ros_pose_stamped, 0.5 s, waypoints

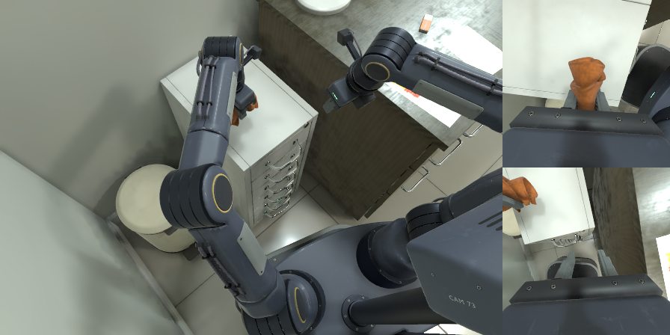R 403 -117 788, 29 5 -95, 15 -99 0, 44. L 532 85 703, 4 -9 -99, -94 -34 0, 25. Base. Camera 46 237 1456, 39 -14 -91, -40 -92 -2
right_pose: {position: {x: 0.4028, y: -0.1167, z: 0.7883}, orientation: {x: -0.986, y: -0.073, z: -0.150, w: 0.012}}
right_gripper: {position: 0.0439}
left_pose: {position: {x: 0.5324, y: 0.0854, z: 0.7035}, orientation: {x: 0.818, y: -0.572, z: 0.043, w: 0.027}}
left_gripper: {position: 0.0254}
base: {forward: 0.0000, left: 0.0000, turn_left: 0.000}

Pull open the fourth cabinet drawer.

right_pose: {position: {x: 0.4028, y: -0.1168, z: 0.7884}, orientation: {x: -0.986, y: -0.073, z: -0.150, w: 0.012}}
left_pose: {position: {x: 0.5323, y: 0.0853, z: 0.7036}, orientation: {x: 0.818, y: -0.572, z: 0.043, w: 0.027}}
left_gripper: {position: 0.0244}
base: {forward: -0.0162, left: -0.0039, turn_left: 0.023}
